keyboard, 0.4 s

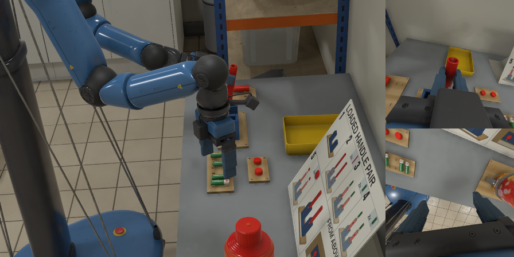R -11 849 1170, 1 100 0, 46 -1 -89, 94. L 36 884 1619, 94 35 0, -1 1 -100, 20. Base. Camera 1075, -4 54 84, 100 8 0

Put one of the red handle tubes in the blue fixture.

L> a8 f7 s28 e1 l9 x20
